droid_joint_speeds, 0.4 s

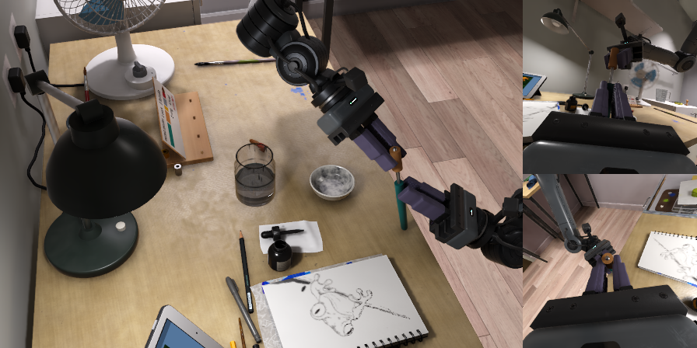R joints 27 30 -62 111 -64 -3 -146, 223 66 164, -39 75 -54, 91 39 -12, 16. L joints -22 21 -59 68 67 73 -132, 195 92 99, 69 -54 48, -62 -79 1, 12. Torso joints 656. Base. Camera 690 576 799, -30 -64 -71, -90 44 -1

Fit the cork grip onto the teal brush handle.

[-0.05, -0.03, -0.07, -0.14, 0.08, -0.01, -0.16, 1.00, 0.00, 0.00, 0.00, 0.00, 0.00, 0.00, 0.00, 1.00, 0.000, 0.000, 0.000, 0.000]
